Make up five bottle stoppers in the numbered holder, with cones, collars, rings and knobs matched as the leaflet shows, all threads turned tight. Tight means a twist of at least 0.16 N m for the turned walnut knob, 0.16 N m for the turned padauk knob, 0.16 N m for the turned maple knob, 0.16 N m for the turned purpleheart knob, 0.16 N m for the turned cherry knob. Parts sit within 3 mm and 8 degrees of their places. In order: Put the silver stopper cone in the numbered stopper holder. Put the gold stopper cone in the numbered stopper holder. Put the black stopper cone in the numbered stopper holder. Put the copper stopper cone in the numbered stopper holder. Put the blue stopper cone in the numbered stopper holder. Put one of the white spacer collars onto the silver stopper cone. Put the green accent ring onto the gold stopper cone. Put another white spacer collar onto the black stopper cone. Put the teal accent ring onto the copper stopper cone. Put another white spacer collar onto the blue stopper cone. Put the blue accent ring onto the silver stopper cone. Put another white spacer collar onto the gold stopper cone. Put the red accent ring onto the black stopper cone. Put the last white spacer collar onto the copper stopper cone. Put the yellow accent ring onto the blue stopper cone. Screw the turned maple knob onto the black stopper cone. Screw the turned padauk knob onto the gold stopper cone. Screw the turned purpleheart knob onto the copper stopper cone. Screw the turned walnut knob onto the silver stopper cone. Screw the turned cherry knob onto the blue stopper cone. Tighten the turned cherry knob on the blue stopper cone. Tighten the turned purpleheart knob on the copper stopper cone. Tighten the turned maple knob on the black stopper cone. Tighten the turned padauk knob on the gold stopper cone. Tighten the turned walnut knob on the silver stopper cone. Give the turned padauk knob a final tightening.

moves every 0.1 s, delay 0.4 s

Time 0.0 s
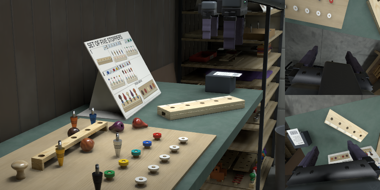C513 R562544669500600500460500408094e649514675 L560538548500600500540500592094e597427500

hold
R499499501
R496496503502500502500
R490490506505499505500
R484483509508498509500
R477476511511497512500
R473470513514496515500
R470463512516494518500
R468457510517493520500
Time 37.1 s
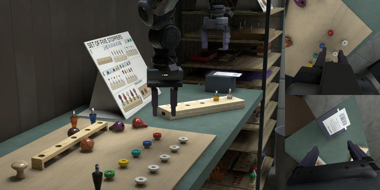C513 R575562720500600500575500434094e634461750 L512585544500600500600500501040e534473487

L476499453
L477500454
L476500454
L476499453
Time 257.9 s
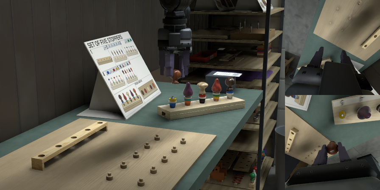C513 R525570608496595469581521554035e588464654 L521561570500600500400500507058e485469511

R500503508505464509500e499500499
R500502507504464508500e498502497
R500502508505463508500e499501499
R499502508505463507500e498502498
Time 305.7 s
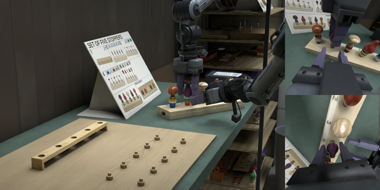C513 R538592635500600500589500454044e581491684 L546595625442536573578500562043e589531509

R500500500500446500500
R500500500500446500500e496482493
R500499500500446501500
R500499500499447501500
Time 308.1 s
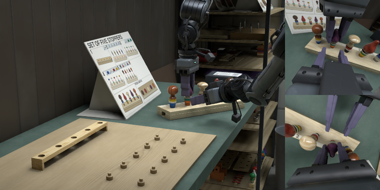C513 R538592635500600500456500410033e575467672 L546595625442536573578500562043e589531509

R500501500500523500500
R500502500500546500500
R500502500500553500500
R500502500499554500500
R500502500499555500500
R500502500500555500500
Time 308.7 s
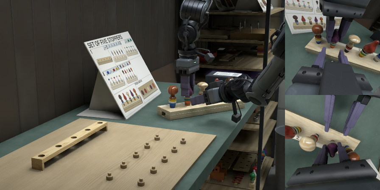C513 R538592635500600500443500418033e575469673 L546595625442536573578500562043e589531509

R500502500500555500500
R500502500500554500500
R499502500500554500500
R499502500500555500500
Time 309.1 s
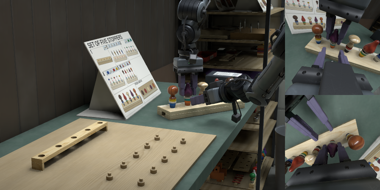C513 R538592635500600500401500485033e576476679 L546595625442536573578500562043e589531509

R499502500500555500500
R499502500501554500500
R499502500501555500500
R499502500500555500500e505512504
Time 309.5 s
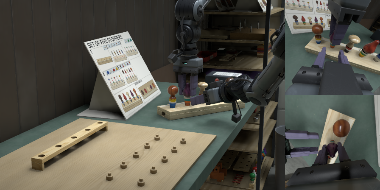C513 R538592635501600500422501562033e579483682 L546595625442536573578500562043e589531509

R499502500500554500500
R499502500501554500500
R500502500501555501500
R500502501500555501500
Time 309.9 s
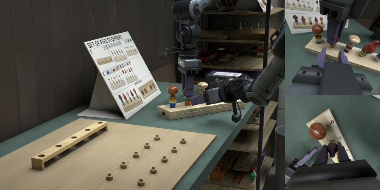C513 R538592635501600500494500600033e581490684 L546595625442536573578500562043e589531509

R500502501500555500500e503506501
R499502501500554500500e500501499
R500502500500554500500e500501500
R500502500500555500500e499501499
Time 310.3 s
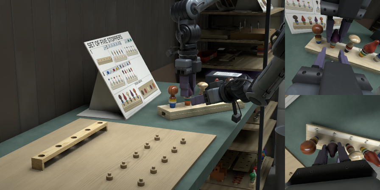C513 R538592635500600500569500572033e583496685 L546595625442536573578500562043e589531509

R500502500500555500500e500502499
R500502500500554500500e500502499
R500502500500554500500e501502500
R500502500501555500510e500500500
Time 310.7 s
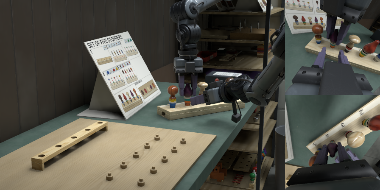C513 R538592635500600500599500487033e584497685 L546595625442536573578500562043e589532509

R500502500501555500500e500501499
R500502500500550500500e500500500
R500502500500532500500
R500502500500508500500
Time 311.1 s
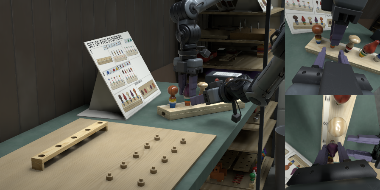C513 R538592635501600499566499425033e584498685 L546595625442536573578500562043e589531509

R500500500500479501500
R499499500500457501500
R500500500500448500500e494485498
R500500500500447500500
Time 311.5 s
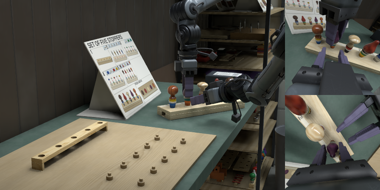C513 R538593635501600500503500400043e584498685 L546595625442536573578500562043e589531509

R500499500500447500500
R500499500500447500500
R500500500499447500500
R500500500500447500500
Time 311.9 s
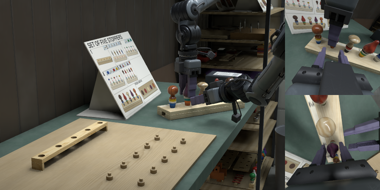C513 R538593635500600500554500416043e582494685 L546595625442536573578500562043e589531509

R500500500500447500500
R500500500499447500500
R500499501499447500500
R500499500500447501500e495482493
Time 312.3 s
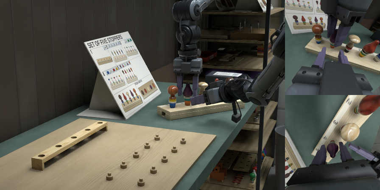C513 R538593635500600500598500481043e580488684 L546595625442536573578500562043e589531509

R500500499500447501500
R500500500500447500500
R500500501500447500500
R500499500499447500500e498494497
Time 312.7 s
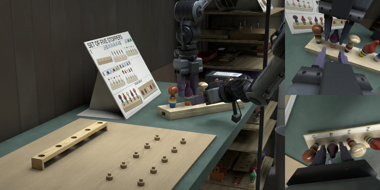C513 R538592635501600499581500559043e578483682 L546595625442536573578500562043e589531509

R500499500499447500500e500501502
R500500500500447500500e500500499
R500500500500447501500e500499500
R500500500499447501460e500499502
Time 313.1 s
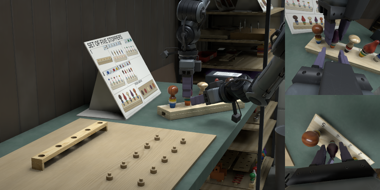C513 R538592635500600500512500599043e576475678 L546595625442536573578500562043e589531509

R500500501500447500460e500500500
R500499500500451500460
R500500499500469500500e500497498
R500500500500489500490
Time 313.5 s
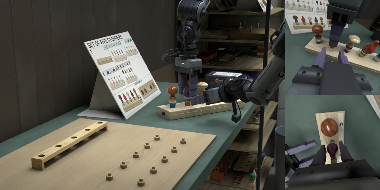C513 R538592635500600500436500576043e576475678 L546595625442536573578500562043e589531509

R500500500500499500490
R500500500500501500490
hold
R500500500500500500500
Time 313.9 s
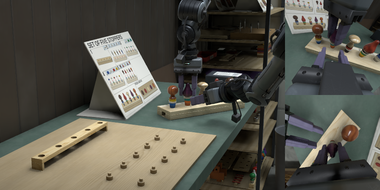C513 R538592635500600500402500520034e576474677 L546595625442536573578500562043e589531509

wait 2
R500501500500523500500
R500502500500546500500
R500503500500551500500
R500503500500549500500
